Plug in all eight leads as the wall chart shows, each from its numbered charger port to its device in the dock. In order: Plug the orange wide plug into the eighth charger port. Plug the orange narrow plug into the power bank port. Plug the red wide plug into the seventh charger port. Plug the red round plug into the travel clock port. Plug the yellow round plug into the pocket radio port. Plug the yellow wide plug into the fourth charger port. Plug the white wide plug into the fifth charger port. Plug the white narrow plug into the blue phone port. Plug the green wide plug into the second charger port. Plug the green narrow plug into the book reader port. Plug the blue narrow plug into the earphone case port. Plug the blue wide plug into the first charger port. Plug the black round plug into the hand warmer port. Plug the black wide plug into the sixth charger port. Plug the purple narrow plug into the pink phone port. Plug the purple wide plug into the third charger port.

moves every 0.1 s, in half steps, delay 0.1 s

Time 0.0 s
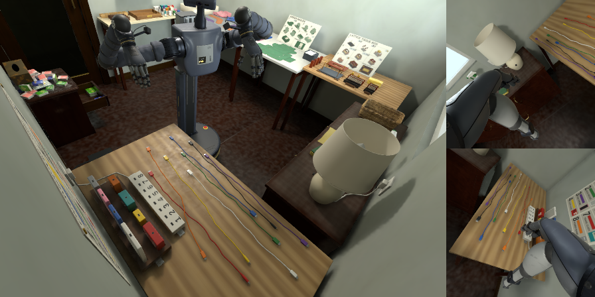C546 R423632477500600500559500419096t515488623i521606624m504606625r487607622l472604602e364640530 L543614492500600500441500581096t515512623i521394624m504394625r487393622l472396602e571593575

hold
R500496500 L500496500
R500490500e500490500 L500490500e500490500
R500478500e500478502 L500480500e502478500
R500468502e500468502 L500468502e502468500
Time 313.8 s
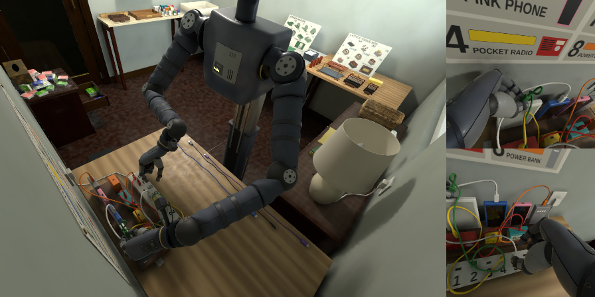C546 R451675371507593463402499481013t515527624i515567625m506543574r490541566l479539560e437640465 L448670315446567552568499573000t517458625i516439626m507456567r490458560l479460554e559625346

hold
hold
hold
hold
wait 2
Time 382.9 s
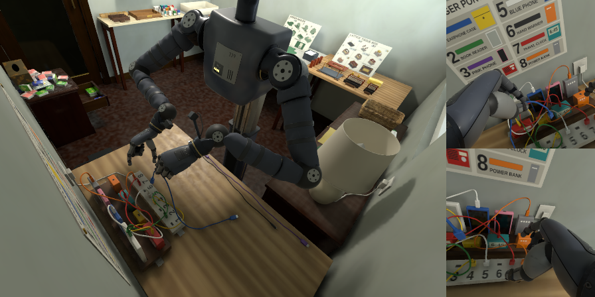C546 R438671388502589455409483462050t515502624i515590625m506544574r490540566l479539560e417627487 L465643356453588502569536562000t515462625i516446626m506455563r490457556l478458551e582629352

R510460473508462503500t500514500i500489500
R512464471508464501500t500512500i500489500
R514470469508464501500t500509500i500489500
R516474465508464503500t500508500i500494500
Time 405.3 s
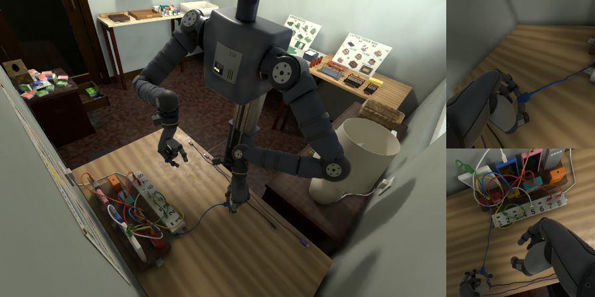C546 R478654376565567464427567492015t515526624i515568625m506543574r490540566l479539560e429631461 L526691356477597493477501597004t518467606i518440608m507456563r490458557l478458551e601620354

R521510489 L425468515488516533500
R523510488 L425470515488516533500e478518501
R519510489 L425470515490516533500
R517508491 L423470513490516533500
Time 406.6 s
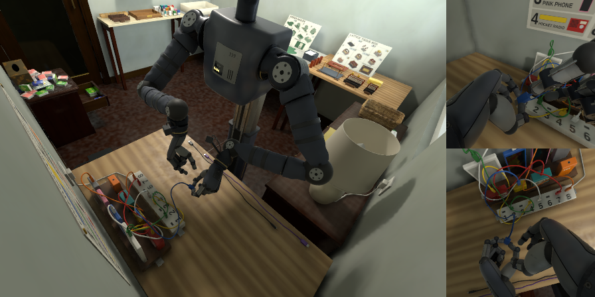C546 R486658372565567464427567492015t515526624i515568625m506543574r490540566l479539560e434634456 L491676361432572490498512599005t518467606i518440608m507455563r490458556l478458551e592628356

R521522487500502500500
R521532485e515506489
R513538485500502500500
R491538489
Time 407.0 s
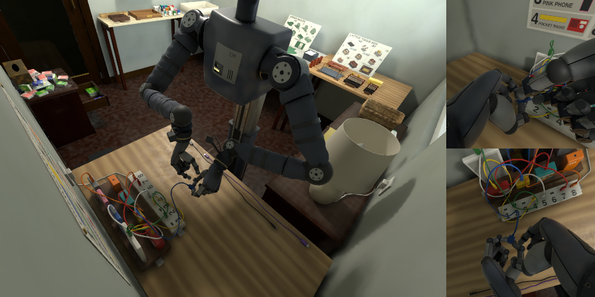C546 R490663369565567464426567492015t515526624i515568625m506543574r490540566l479539560e437635455 L491677361432572490498512599005t518467606i518440608m507455563r490458556l478458551e592628356

R477534491
R477526489
R487518487
R497510484
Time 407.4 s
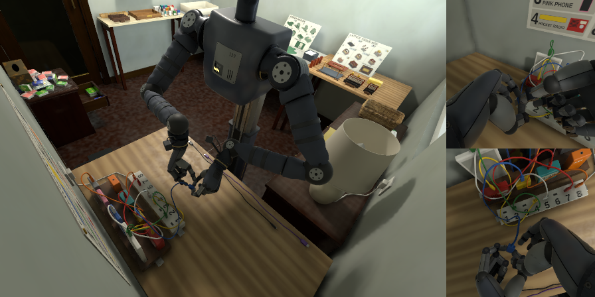C546 R487670366565567463427568493015t515526624i515568625m506543574r490540566l479539560e438636456 L491676361432572489498512599005t518467606i518440608m507455563r490458556l478458551e592628356

R501504486
hold
R502500498
hold
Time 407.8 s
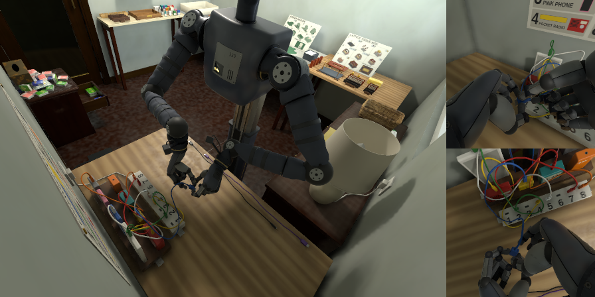C546 R487671364565567463427567493015t515526624i515568625m506543574r490540566l479539560e439636455 L491677361432572490498512599005t518467606i518440608m507455563r490458556l478458551e592628356

hold
R502502498t500503500i500496500
R506504494502502500500t500504500i500495500
R508504493i500495500
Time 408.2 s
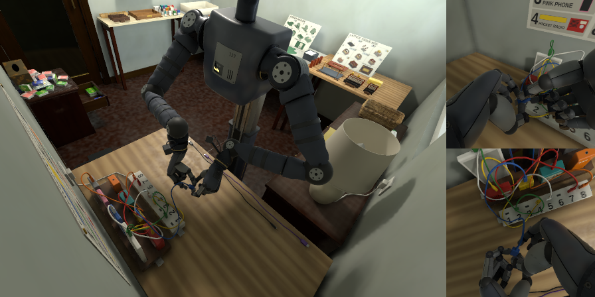C546 R487671364565567463427567493012t515527624i515566626m506543574r490540566l479539560e439636454 L491676361432572489498512599005t518467606i518440608m507455563r490458556l478458551e592628356

R506502494t500503500i500495500
Rt500503500i501495500
Rt500503500i501494500
R500500500t500503500i501494500
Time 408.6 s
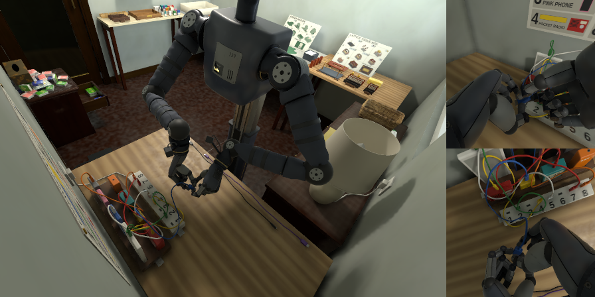C546 R488672363565567463427568494005t515531624i516560626m506543574r490540566l479539560e440636453 L491677361432572489498512599005t518467606i518440608m507455563r490458556l478458551e592628356

Rt500503500i500494500
Rt500503500i500499499
Rt500503500i500500499
Rt499500500i500499499
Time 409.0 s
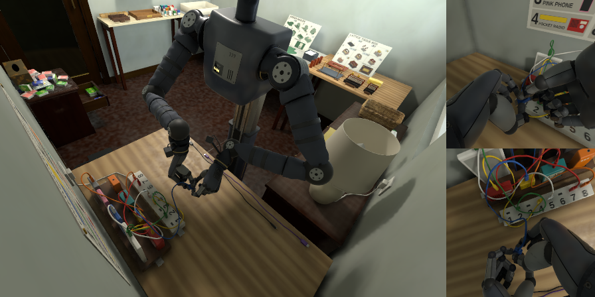C546 R488672363565567463426567494000t515534624i516557626m506543574r490540566l479539560e440636453 L491676361432572489498512599005t518467606i518440608m507455563r490458556l478458551e592628356

Rt500503499i501492498r500500499l500500499
Rt501507498i502487497m500500497r500500497l500500497
Rt501510497i502486496l501500497
Rm501500497r500500497
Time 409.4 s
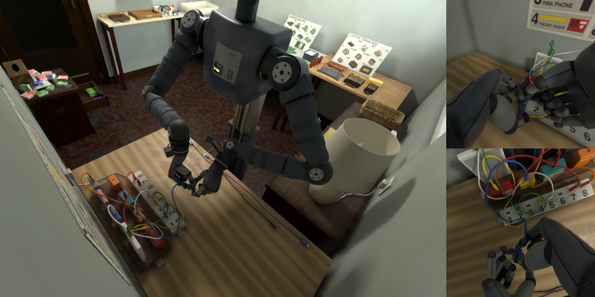C546 R488672363565567463426567494000t515535624i516555626m506543572r490540564l479539558e440636453 L491676361432572489498512599005t518467606i518440608m507455563r490458556l478458551e592628356

Rt501511497m501500497r500500497l501501497
Rm500500497r500500497
Rm500500497r500500497l500500498
Rm500500497r500501497l500500498 Lt500497499i501505498
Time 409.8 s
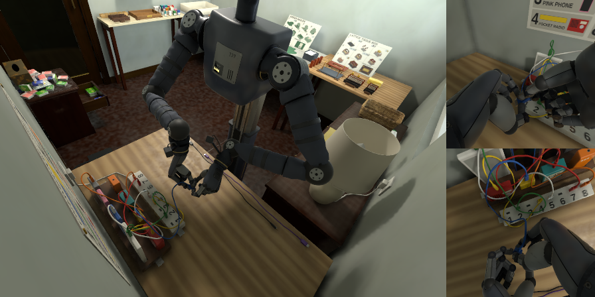C546 R488672363565567463426567494000t515535624i516554626m506543569r490540560l479540555e440636453 L491676361432572489498512599005t518467606i518440608m507455563r490458556l478458551e592628356

Lt500499499i500502499
Rm500500497r500501498l500501498 Lt500501500i500499500
Lt500503501i500498500
Lt500504502i500497500
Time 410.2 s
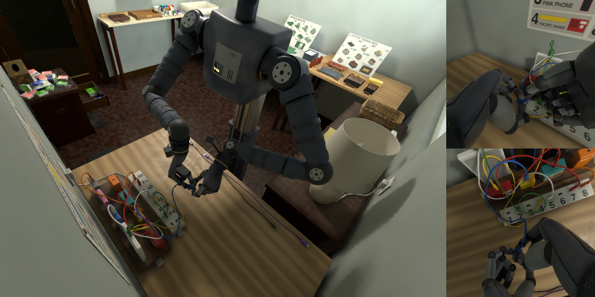C546 R488672363565567463426568494000t515536624i516554626m507544565r490541558l479540552e440636453 L491676361432572489498512599006t518468606i518439608m507455563r490458556l478458551e592628356

Rm500501498r499501499l500501499 Lt500505501i500496500
Lt500506500i499493500m500501505r500500503l501502502
Li499494500m500502507r500501504l500501503
Rr500502499 Lt499502499m500501507r500502507l501502505
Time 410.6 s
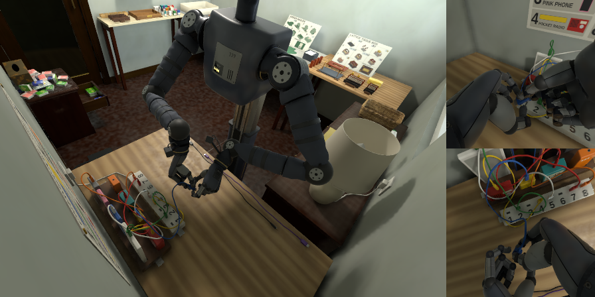C546 R488672363565567463427568494000t515535624i516554626m507545563r490542557l478541551e440636453 L491677361432572490498512599015t517475607i518432608m507456566r490458558l478459552e592628356

Lm500500506l500501503
Lr500501504l501502503
Lm500499503l501501503
R498500500 L502500500r500500502
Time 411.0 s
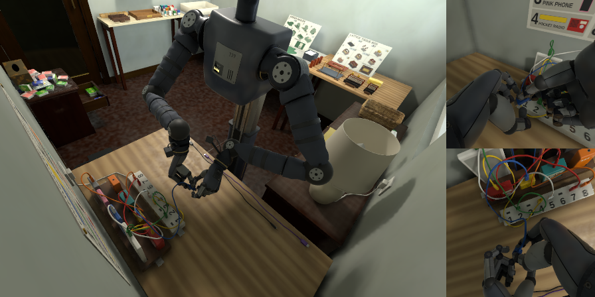C546 R488672363565567463427568494000t515535624i516554626m507545563r490543556l478541551e440636453 L491676361432572489498512599017t517476606i517430608m507457573r490460564l479461557e592628356

R486494503500500502500 L514506499
R474490504498498504500 L528512496l500500501e518484495
R476494500497490512500 L535512482498502498500
R485502491495482522500 L532510462494504498500
